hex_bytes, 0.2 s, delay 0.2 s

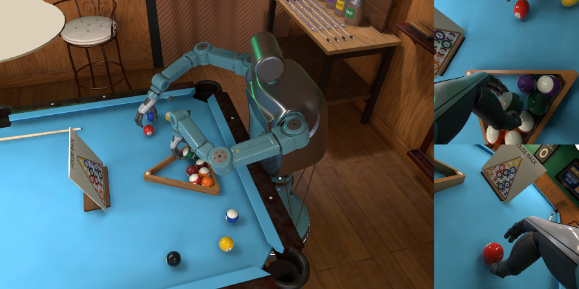R -339 1226 1467, 1 100 0, -81 1 -58, 63, tips 15 8 124, 21 86 125, 4 85 126. L -122 1214 1235, 57 82 0, 82 -57 0, 51, tips 15 -12 124, 21 -79 125, 4 -78 125. Base. Camera 2063, 1 68 73, 100 -1 0

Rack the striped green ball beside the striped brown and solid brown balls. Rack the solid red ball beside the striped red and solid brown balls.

7FC8198D47F28018005758008008008008008008008008008027628DD7F07EF7F49ED800800800800800800800800800800800800
